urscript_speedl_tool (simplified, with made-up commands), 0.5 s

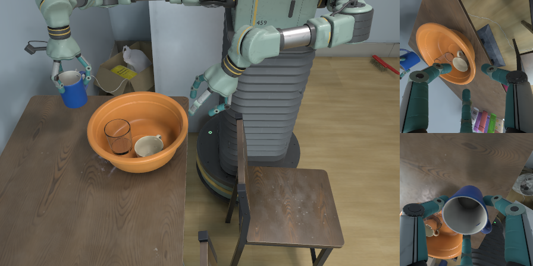R -403 673 850, -4 98 -17, 26 17 95, 72, tips 0 -45 146, 38 21 147, -38 23 147. L 4 648 715, -51 86 2, 86 51 -4, 64, tips 0 40 146, 35 -20 147, -35 -20 146. Camera 1603, 1 73 69, 100 -1 0

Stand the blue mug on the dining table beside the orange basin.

right: speedl(in_tool([0.018, 0.024, 0.139, 0.00, 0.00, 0.01]), a=5)
right: rq_move(152)
right: set_thumb([0.000, 0.000, 0.000])
right: set_index([0.000, 0.000, 0.000])
right: set_middle([0.000, 0.000, 0.000])
left: speedl(in_tool([0.000, 0.000, 0.000, 0.00, 0.00, 0.00]), a=5)
left: rq_move(140)
left: set_thumb([0.000, 0.000, 0.000])
left: set_index([0.000, 0.000, 0.000])
left: set_middle([0.000, 0.000, 0.000])
